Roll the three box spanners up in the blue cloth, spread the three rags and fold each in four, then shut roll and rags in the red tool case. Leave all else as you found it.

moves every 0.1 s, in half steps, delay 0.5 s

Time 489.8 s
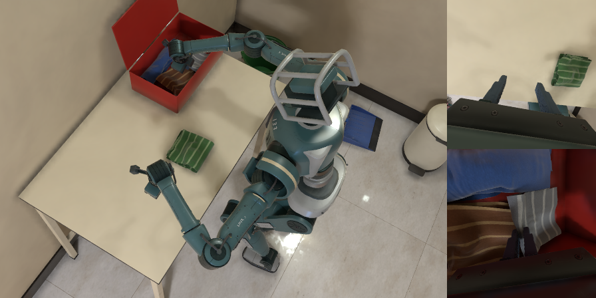C562 R492931583520592535545460580011e555870565 L474902425498598517549486586061e520865358

R492498483
R495498492
hold
hold
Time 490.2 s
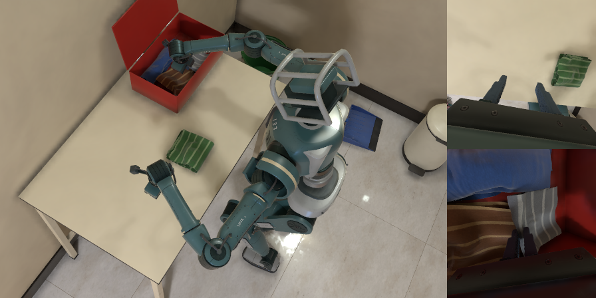C562 R492931583520592535545460580011e555870564 L474902425498598517549486586061e520865358

hold
R498502499
R499504497506500499500
R499506497509500497500
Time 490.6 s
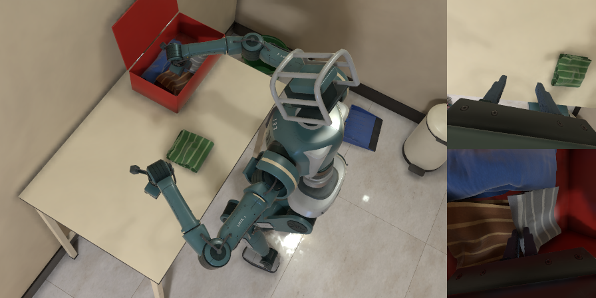C562 R490930580520591536545459579011e553871561 L474902425498598517549486586061e520865358

R499508497513498494500
R498508496513498494500
R498506496512500496500
R498504496512500496500
R496504495510498495500
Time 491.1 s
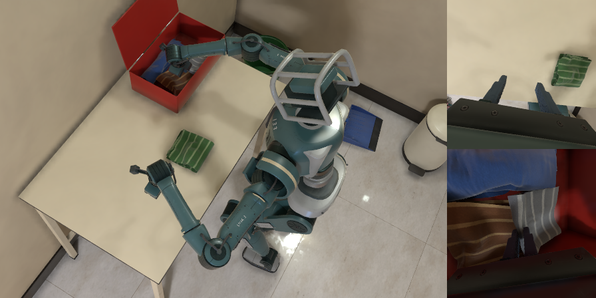C562 R490931579521590538544456578011e552871561 L474902425498598517549486586061e520865358

R495504492509498497500
R495504492509500497500
R495504492509500497500
R497502493507498497500
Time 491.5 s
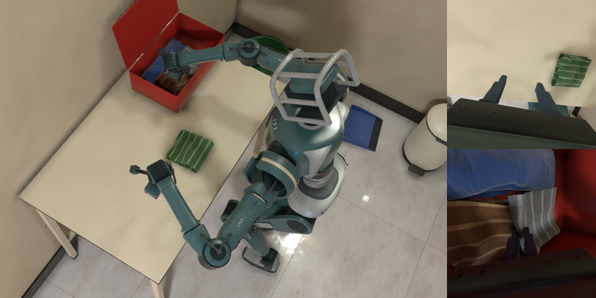C562 R490933579524585547542447574011e550873556 L474902425498598517549486586061e520865358

hold
hold
hold
R499488502493502503500
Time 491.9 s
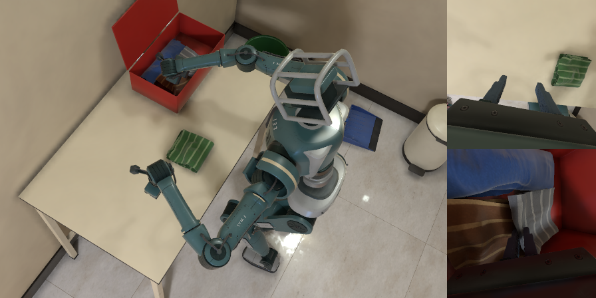C562 R489934577527580553540441570011e548874550 L474902425497598517549486586061e520865358

R501478503487502506500
R504472505486502507500
R504470505484502506500
R501466503481502507500
R500464500479500510500
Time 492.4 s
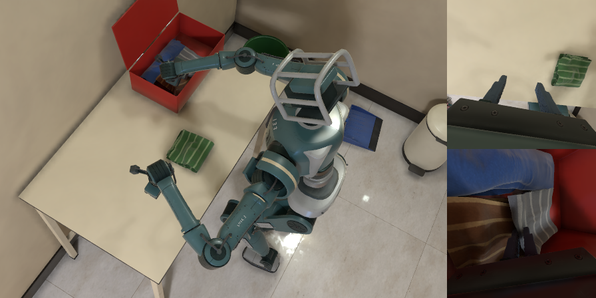C562 R489934577527579555538439569011e547875548 L474902425498598517549486586061e520865358

R499458502478500512500
R498456499476502511500
R498456496476502511500
R496456495476500511500
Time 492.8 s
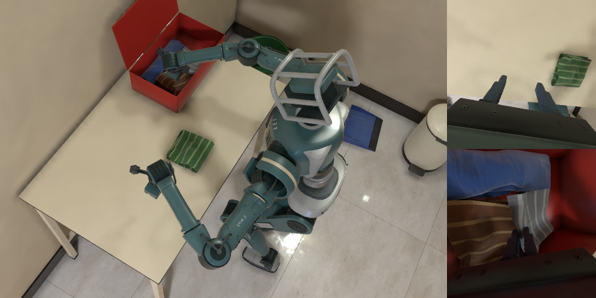C562 R489928578524586546542448574011e550870555 L474902425498598517549486586061e520865358

R494454491476500511500
R492454487479500510500
R488454485479500510500
R487456480478500512500
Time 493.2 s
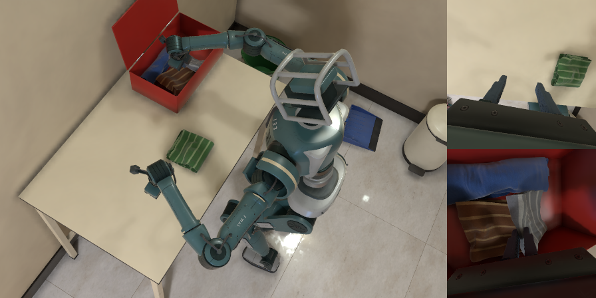C562 R489919577516594531547466582011e554864563 L474902425498598517549486586061e520865358

R484462473481500511500
R482466469483500511500
R480474465486500507500
R479480462487500506500
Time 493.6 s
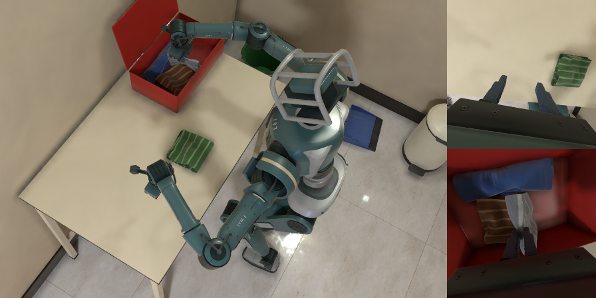C562 R487909575508599514549484586011e557860568 L474902425498598517549486586061e520865358

R479486462490500505500
R479490462491500506500
R480498465491500506500
R481504466492500505500
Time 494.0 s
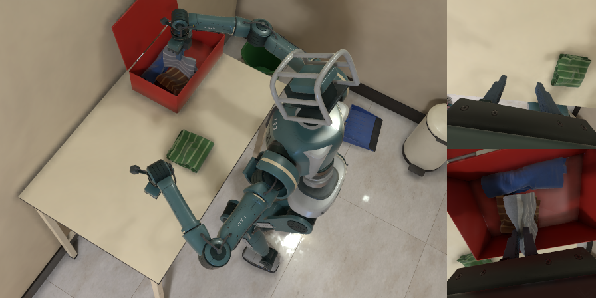C562 R484900570499600499549502587011e558857568 L474902425498598517549486586061e520865358

R483508467493500503500
R485508471496500502500
R491506485
R498502496499500502500
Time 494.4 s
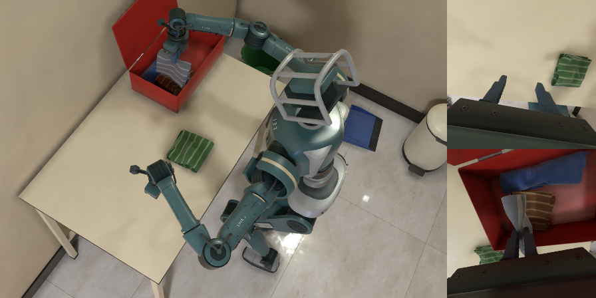C562 R479896562494599490549511586011e555856564 L474902425498598517549486586061e520865358

hold
hold
hold
hold
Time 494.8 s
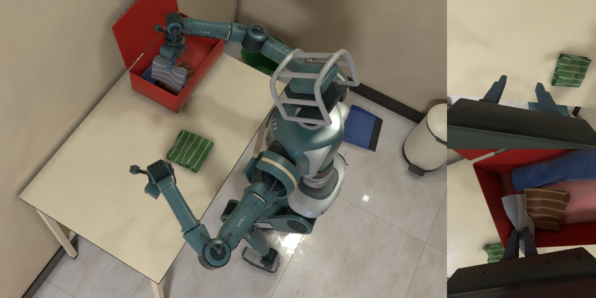C562 R475898555492599486548517586011e553858560 L474902425498598517549486586061e520865358

hold
hold
hold
R496502495487500506500
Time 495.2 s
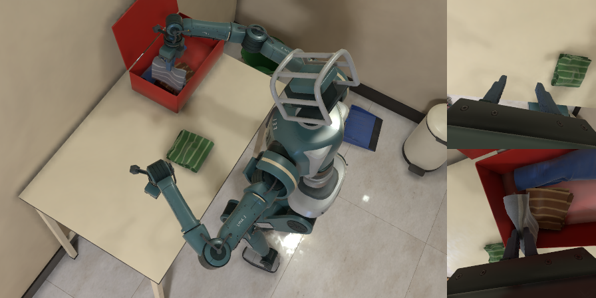C562 R475898554491598485548518586011e553858560 L474902425498598517549486586061e520865358

R494502491476500511500
R494504491472500513500
R495504490471500515500
R497504491473500516500
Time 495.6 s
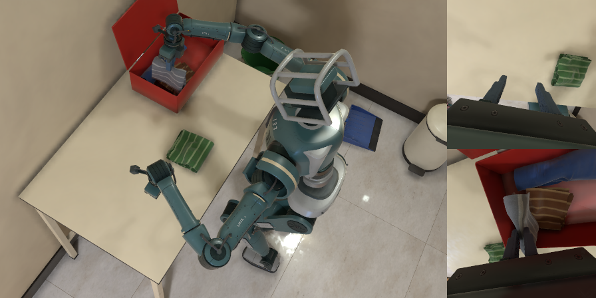C562 R475898554491598485548517586011e553858560 L474902425498598517549486586061e520865358

R498506492473500516500
R497508493471500515500
R496510495471500515500
R497510493474500514500
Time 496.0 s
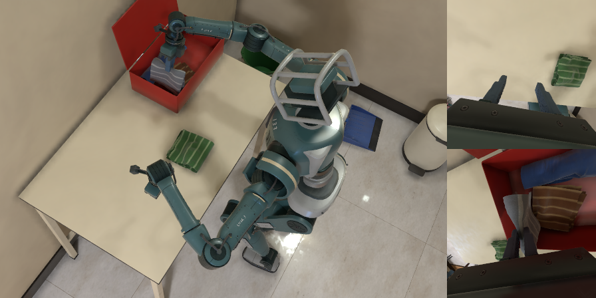C562 R474898553484595472547532582011e555861565 L474902425498598517549486586061e520865358

R499510494475500512500
R499506497483500508500
hold
hold
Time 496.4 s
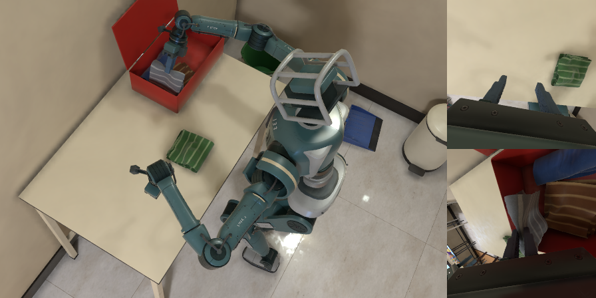C562 R473900551474584453542554573011e560868572 L474902425498598517549486586061e520865358

hold
hold
hold
hold
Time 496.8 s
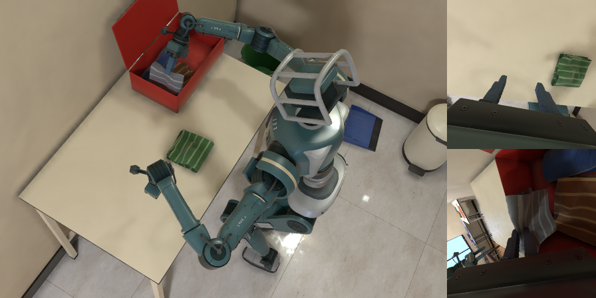C562 R472902550466572439536569562010e564876575 L474902425498598517549486586061e520865358

hold
hold
hold
hold
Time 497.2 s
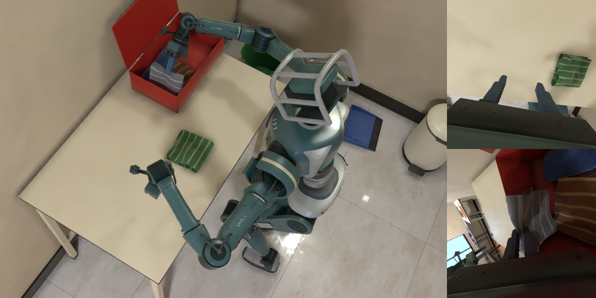C562 R472902550466572439536570562010e564876575 L474902425498598517549486586061e520865358

hold
hold
R503508507
R507516514499500502500
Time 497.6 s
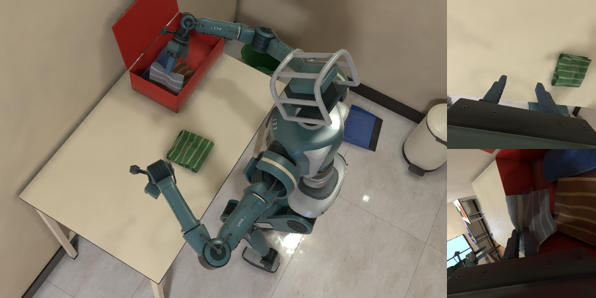C562 R472902550466572439536569562010e564876575 L474902425498598517549486586061e520865358

R510518518
R510518518
R510518518499500502500
R510518518
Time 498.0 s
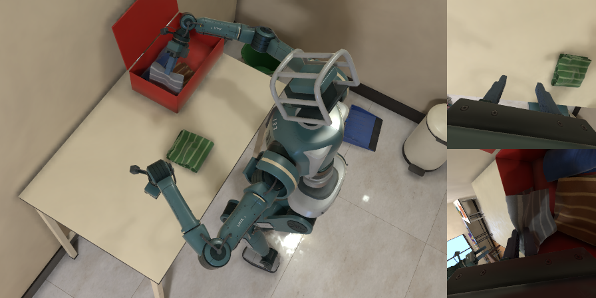C562 R472902550466572439536569562010e564876575 L474902425498598517549486586061e520865358

R511520519
R510520518
R510520518499500502500
R510520518
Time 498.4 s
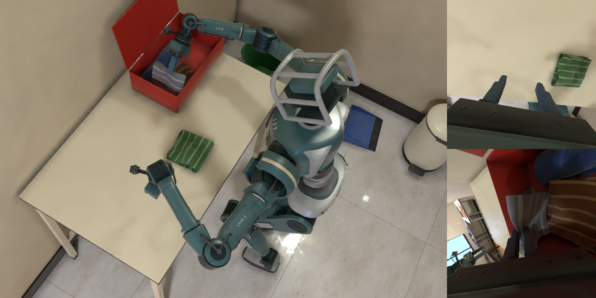C562 R475906554465571439535570562010e566878577 L474902425498598517549486586061e520865358

R511520519
R510518518498500499500
R510518518
R511520519
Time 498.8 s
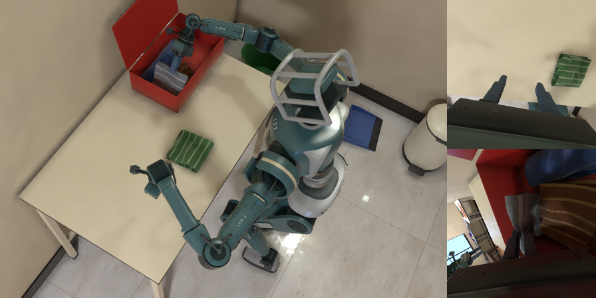C562 R477910558465571439535571562010e569880579 L474902425498598517549486586061e520865358

R510520521
R508520520
R510520518
R511518519
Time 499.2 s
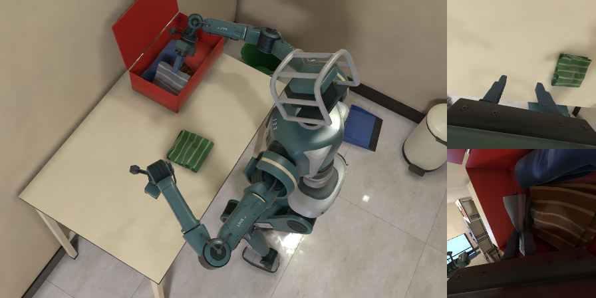C562 R479915562465570438535571561010e571883580 L474902425498598517549486586061e520865358

R511518519
R510518518
R510516518
R510514518
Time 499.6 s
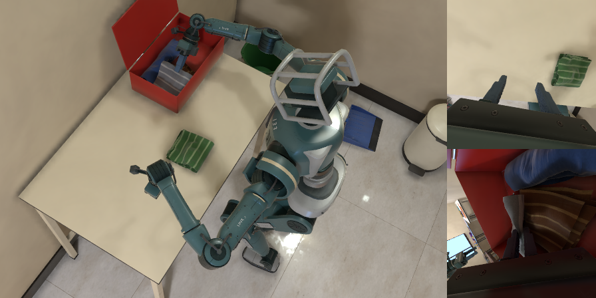C562 R482919567465570438535571561010e573884581 L474902425498598517549486586061e520865358

R508514517
R508514517
R509514515
R509512515
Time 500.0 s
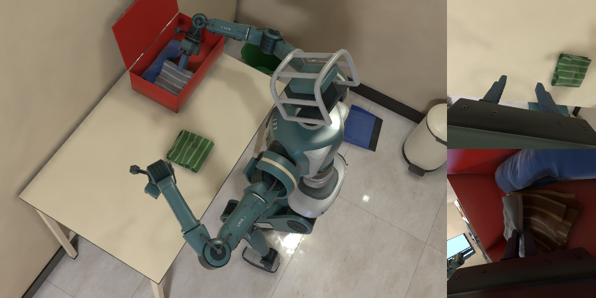C562 R484923571465570438535571561010e574886582 L474902425498598517549486586061e520865358

R505508510
hold
hold
hold
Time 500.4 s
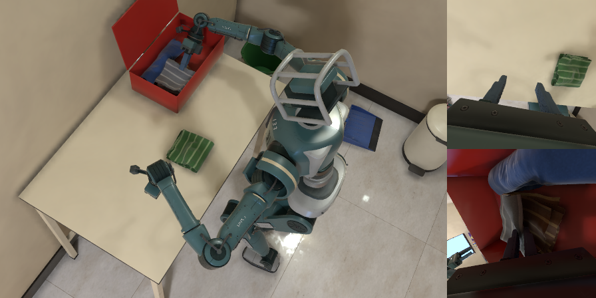C562 R486926575465570438535571561010e575887582 L474902425498598517549486586061e520865358

R501502498499498502510
R503504499499498502516
R503504502
R503498507500500500508
R505492510
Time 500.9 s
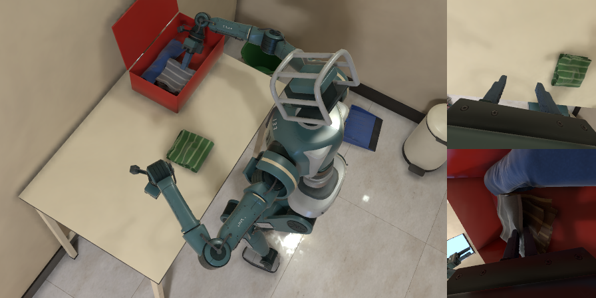C562 R487927577465570438535571561010e576887583 L474902425498598517549486586061e520865358

R507488512
R507484514
R509480515501500498504
R510476518504500498500
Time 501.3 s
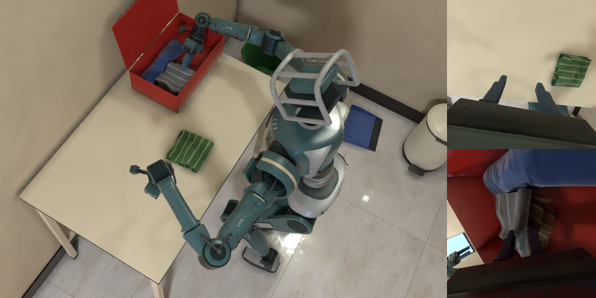C562 R488928577465569437534572561029e576888583 L474902425498598517549486586061e520865358

R510470518507500497503
R508464510510500495500
R506458502518500490503
R502452494526500486500
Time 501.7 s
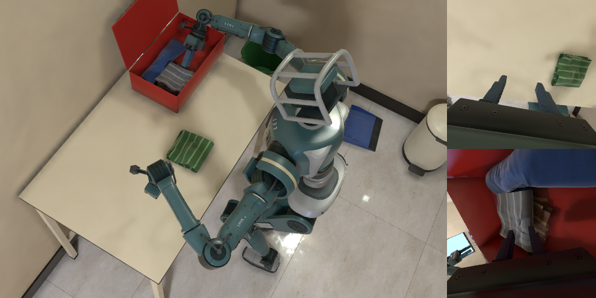C562 R489925580465570437534572561033e576887583 L474902425498598517549486586061e520865358

R497448486530500484503
R495446482530500484500
R498448484529500485500
R499468490517500492500
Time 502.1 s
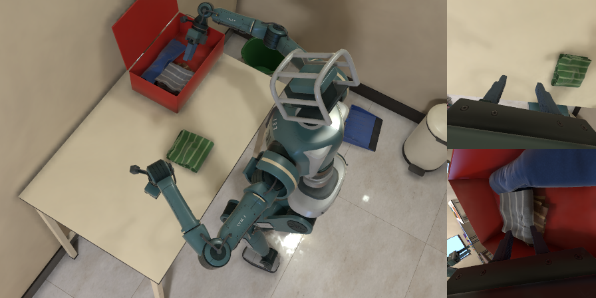C562 R491918582467575442536566565039e578882585 L474902425498598517549486586061e520865358

R499490497505500496500
hold
R500500500
R499498494502498501500
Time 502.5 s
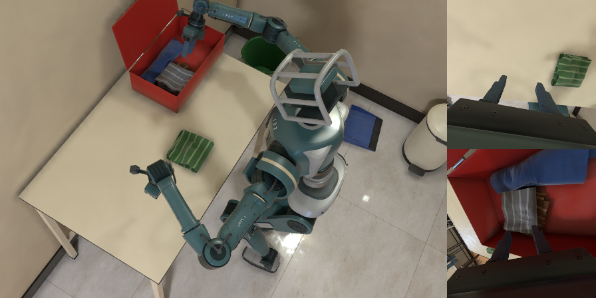C562 R490906579477589460543546578042e575872585 L474902425498598517549486586061e520865358

R497494472506486499500
R493490448511474498500
R493488438514470497500
R493486438514470497503
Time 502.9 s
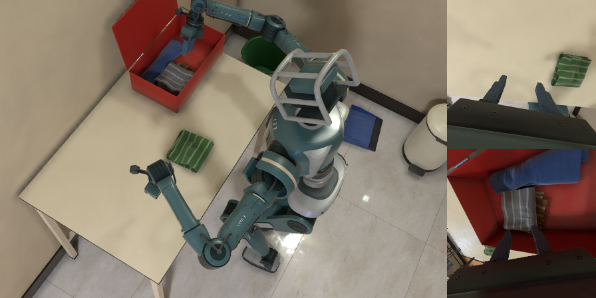C562 R490903579480591465545541580042e573868584 L474902425498598517549486586061e520865358

R493486441516468498500
R492488440516468498500
R493486438514470497500
R493486438514470497500
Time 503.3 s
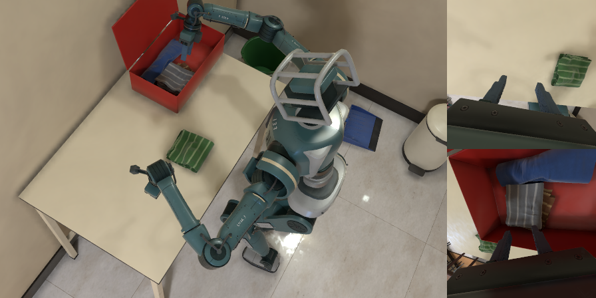C562 R489902571486594468534535587042e570867582 L474902425498598517549486586061e520865358

R492486440514468497500
R493486445514470497500
R496492466508482498500
hold
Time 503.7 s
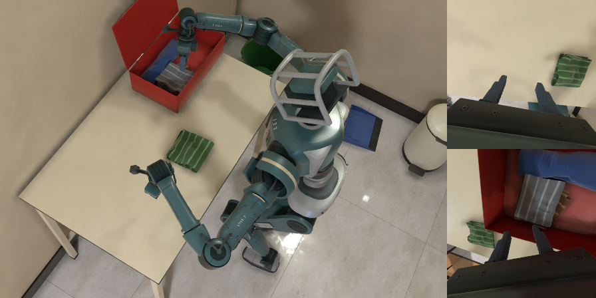C562 R487899557494597476512524596045e564863576 L474902425498598517549486586061e520865358

hold
R500500500
R502500494500498500500
R506502468504486501500
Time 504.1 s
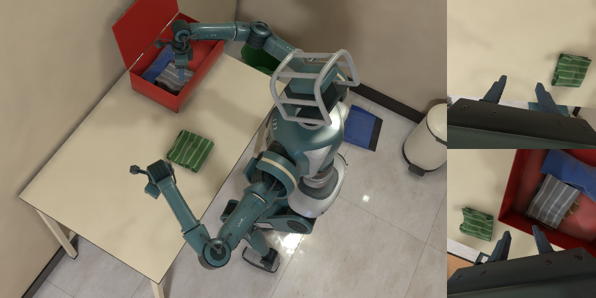C562 R486896545501599486491514599045e557859567 L474902425498598517549486586061e520865358

R514504442506474502500
R517504430508468503500
R517506430508466503500
R514506431508466503500
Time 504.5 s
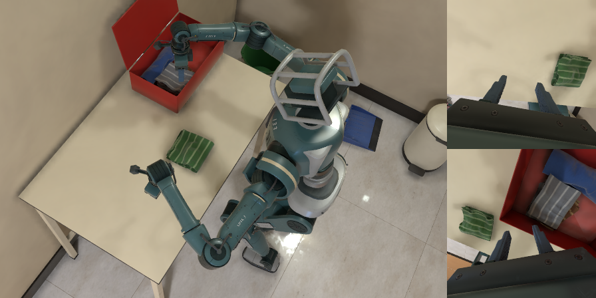C562 R486896544501599486490514599045e556859566 L474902425498598517549486586061e520865358

R515506429508466503500
R515504429507466504500
R517504430505466503500
R519508431506468502500
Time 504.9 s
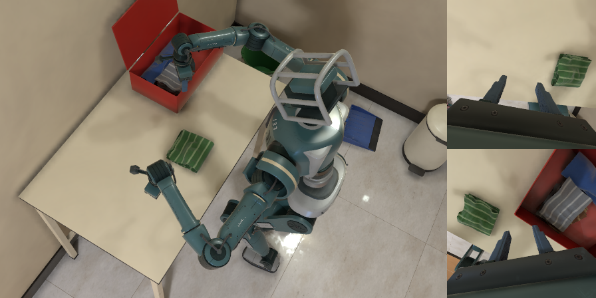C562 R488897532501600491470509595045e555859564 L474902425498598517549486586061e520865358

R522514430506468502500
R526518431503468502500
R530524431502470501500
R535528432502472501500
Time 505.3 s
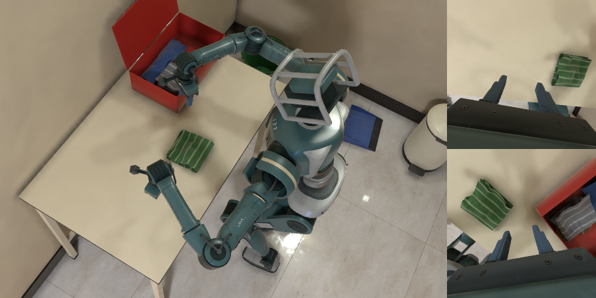C562 R491898516500600498446502584045e552859559 L474902425498598517549486586061e520865358

R537532433502470501500
R538536439500470500500
R534540444499472502500
R531544453499482502500
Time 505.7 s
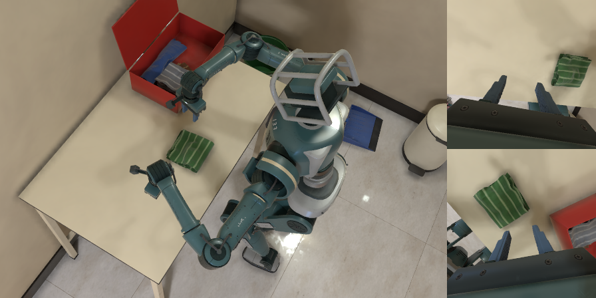C562 R496901500499600501427498569045e549859552 L474902425498598517549486586061e520865358

R530546462498492499500
R527550470498496499500
R523550477500496500500
R513532487
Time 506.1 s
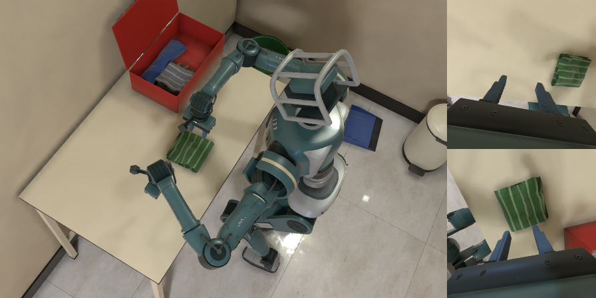C562 R504909486497600502414497550045e546862547 L474902425498598517549486586061e520865358

hold
hold
hold
R498518499
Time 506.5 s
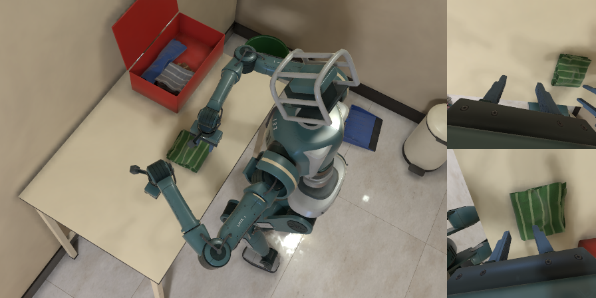C562 R510920478497600501410497544045e545868544 L474902425498598517549486586061e520865358

R498536499
R499542497500502500500
R499538497
R499532497499502502500
R498528499
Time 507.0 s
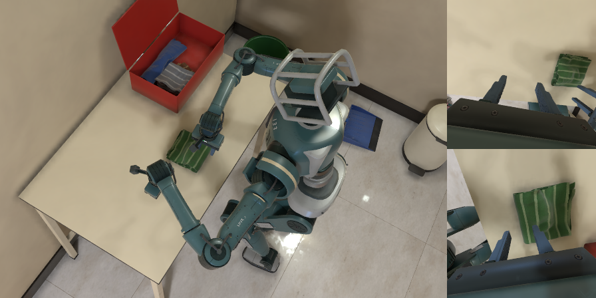C562 R511922477497600502410497544045e545870543 L474902425498598517549486586061e520865358

R500524500
R500520500
R500512500
hold
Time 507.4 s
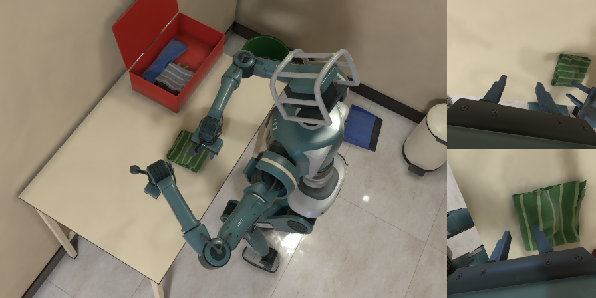C562 R511931476497600502410497544045e545874542 L474902425498598517549486586061e520865358

hold
R500500500
R502508501499500497500
R502514501
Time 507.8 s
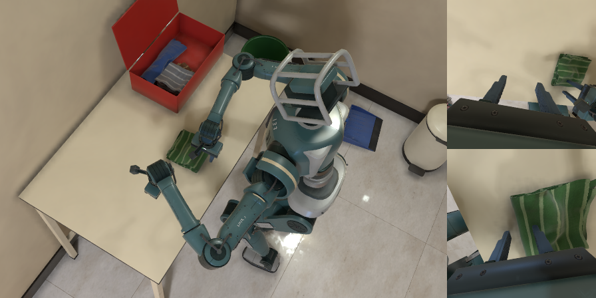C562 R511936476496600502411496545045e545876542 L474902425498598517549486586061e520865358

R500512500
R500508500498500499500
R500506500
R500506500
hold
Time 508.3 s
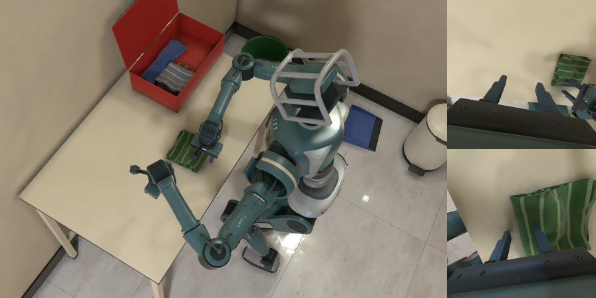C562 R511937476497600501411497545045e545877542 L474902425498598517549486586061e520865358

R500506500501500498495
R499506502
R496506502500500500492
R496506502
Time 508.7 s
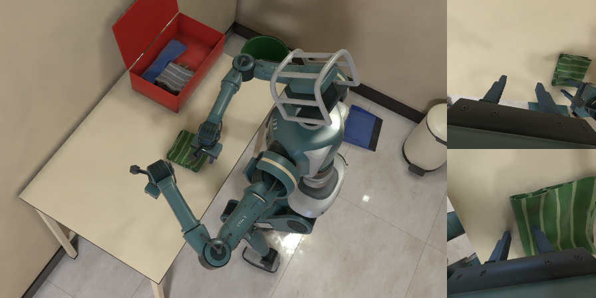C562 R511939476498600501411498545045e545878542 L474902425497598517549486586061e520865358

R496506502500500500494
R495506504
R495506504500500500494
R492506505502500501500
R492506505502500501494
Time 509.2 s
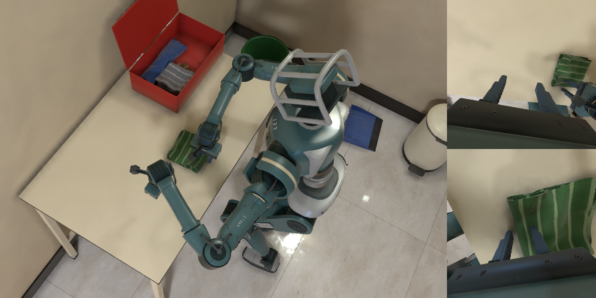C562 R510939477497600501411497545034e545878542 L474902425497598517549486586061e520865358

R492506505501500503500
R494506506502500504494
R495506504502500504500
R495506504502500504494
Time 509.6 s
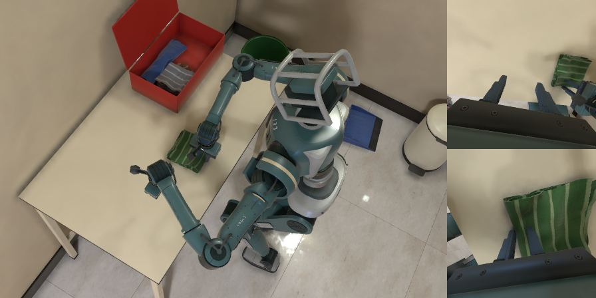C562 R509939477497600501411496545023e545878542 L474902425497598517549486586061e520865358

R492506505502500504494
R492504505502500504500
R495506504502500504500
R498506503502500504495
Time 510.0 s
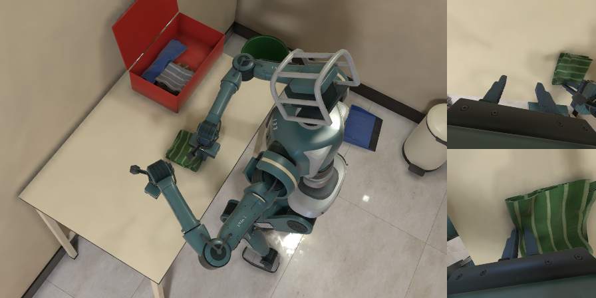C562 R508939478495600502411494545013e545877542 L474902425497598517549486586061e520865358

hold
R499506502502500501500
hold
hold
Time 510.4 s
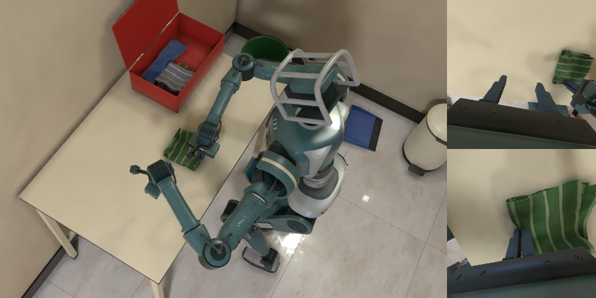C562 R507939478492600504411491545004e545877542 L474902425497598517549486586061e520865358

R500500500500500500510
R502500501499500497513
R503498499
R506492499499500497511
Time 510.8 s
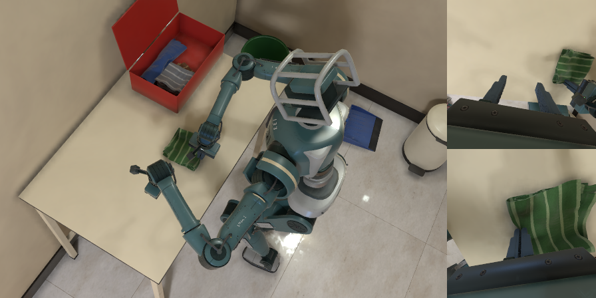C562 R507939478490599505411489545002e545877542 L474902425497598517549486586061e520865358

R507488497498500496500
R507488497498500496514
R504488498498500496500
R499486502498500496518
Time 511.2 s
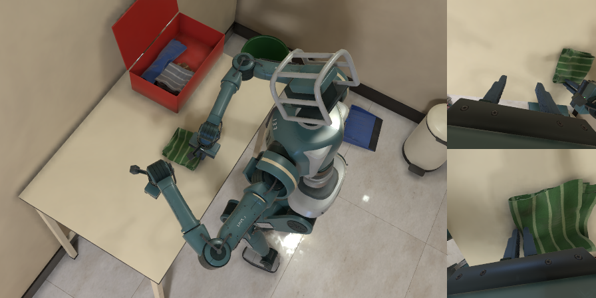C562 R507939479491599505411489545014e545877542 L474902425498598517549486586061e520865358

R495486504499500494500
R495488504499500494500
R496492502
hold
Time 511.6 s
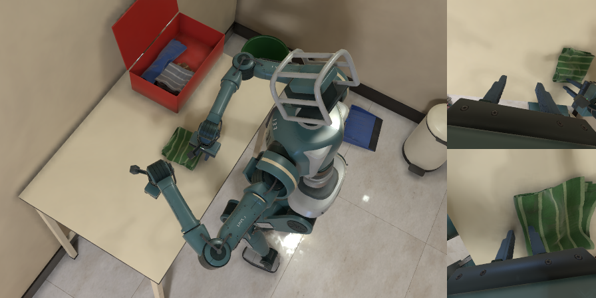C562 R508937478493600504411492545034e545876542 L474902425498598517549486586061e520865358

hold
hold
R495498504500502500497
R490496508
